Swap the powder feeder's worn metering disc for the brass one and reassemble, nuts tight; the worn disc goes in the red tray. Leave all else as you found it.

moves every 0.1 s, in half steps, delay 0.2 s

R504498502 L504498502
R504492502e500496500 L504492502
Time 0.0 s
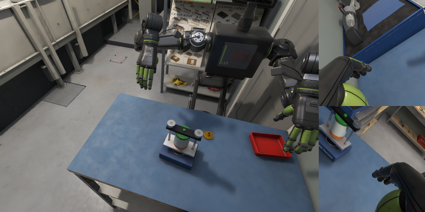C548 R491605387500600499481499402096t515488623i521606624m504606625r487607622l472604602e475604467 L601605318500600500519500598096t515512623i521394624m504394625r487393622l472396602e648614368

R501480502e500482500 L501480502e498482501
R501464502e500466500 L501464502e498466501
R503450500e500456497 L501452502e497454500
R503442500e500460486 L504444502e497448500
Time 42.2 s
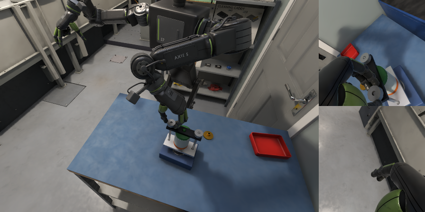C548 R388592442500600500416500446096t515488623i524605624m506606625r490540566l479539560e399587518 L511609330501600500406500534022t514472624i524435625m506435626r490457556l478458551e557549367

L503498500t502496499i499501500m500503499r500501502l501500502
Lt501494499l501501502
L503498500500510500500t501497500i500501500m500502500r500500501l500500501
L503498500501526502500t499500500i500501500m500501500r500499498l499500499
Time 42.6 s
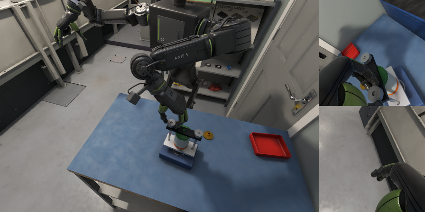C548 R388592443500600500416500446096t515488623i524605624m506606625r490540566l479539560e399587518 L511609330501600500406501533024t515473624i524434625m506434625r490458557l478459552e556549367

L503498500501550502500t500502500i500498500m500498500l500500499e533486501
L504498499500578500500t500505500i500496500m500496500l500500499
L504498502500596500500t500506500i500494500m500493499r500501502l501500501
L504498502501602502500t500506500r500502504l500500503e591498504
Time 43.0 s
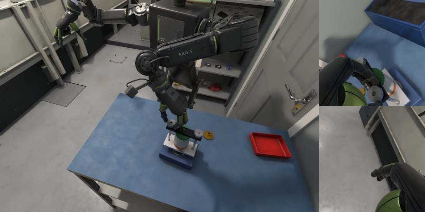C548 R388592443500600500416500446096t515488623i524605624m506606625r490540566l479539560e399587518 L511609330500600500419500558027t515474624i524433625m506433626r490457556l478459551e560548367

L506498501501604502500t500503500r500502507l501501503
L506500501501604502500m500499500r500500504l501502506e597518510
L504500502501602502500t500499500r500500504
L504498502501602502500
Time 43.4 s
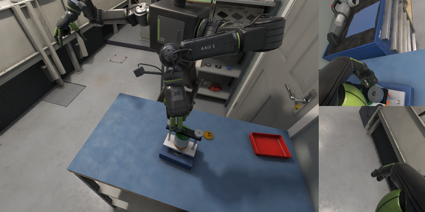C548 R388592443500600500416500446096t515488623i524605624m506606625r490540566l479539560e399587518 L511609330501600500483500599038t515480624i524428626m506427625r490459561l478460554e579547368

L503498500500598503500r500500502l500500502e572534515
L503498500500590503500r500500501
L503498500501584502500r500501501
L504500499501580502500r500501501
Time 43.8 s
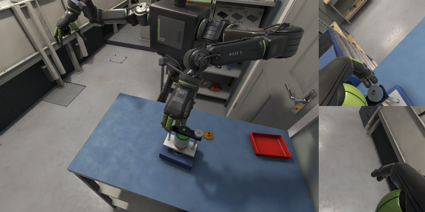C548 R388592442500600500416500446096t515488623i524605624m506606625r490540566l479539560e399587518 L511609330501600500555500583037t515479624i524427626m506427625r490458564l479461559e598554371

L504498499501578502500
L503498500501582502500r500501501e491540487
L501498502501586502500e475554478
L503500500500590500500
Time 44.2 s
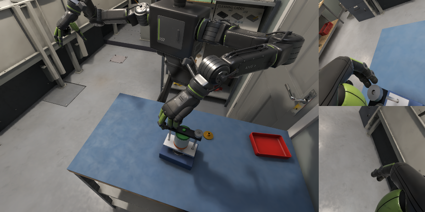C548 R388592442500600500416500446096t515488623i524605624m506606625r490540566l479539560e399587518 L512609330501600500593500537037t515479624i524427626m506427625r490459565l478461559e602560372

L503500500500596500500
L500498500500602500500
L498498501500604500500
L500498503500594500500
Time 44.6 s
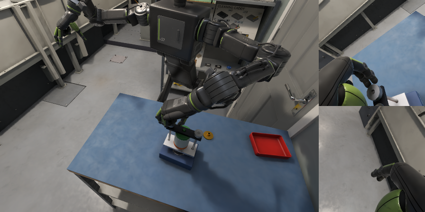C548 R388592442500600500416500446096t515488623i524605624m506606625r490540566l479539560e399587518 L512609330500600500595500468037t515479624i524427626m506427625r490460566l478461559e594568366

L501498504500556500500
L502496503500520500500
hold
hold
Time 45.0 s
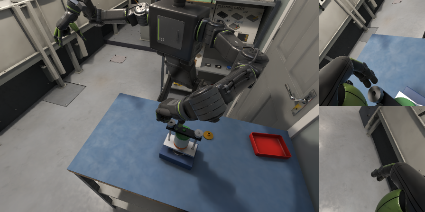C548 R388592442500600500416500446096t515488623i524605624m506606625r490540566l479539560e400587518 L511609330499600501565501424037t515479624i524427626m506427625r490460566l478461559e575570362

hold
Lt500499500i500502500m500501500
Lt500495500i500506500m500505500
hold
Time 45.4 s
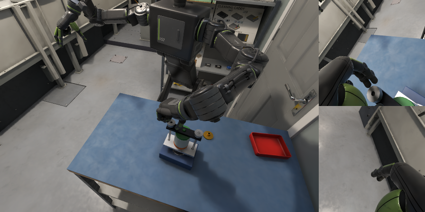C548 R388592442500600500416500446096t515488623i524605624m506606625r490540566l479539560e399587518 L512609330499600501564501423037t515479624i524428626m506427625r490460566l478461559e575570362

Lt500495500i500505500m500505500
L504498502499496498500t500499500i500501500m500502500
L504498502500482500500t501486497i499508498m500507498r500500499e520492503
L503500500500464500500t503469488i498516494m499515494r500500497l501500497
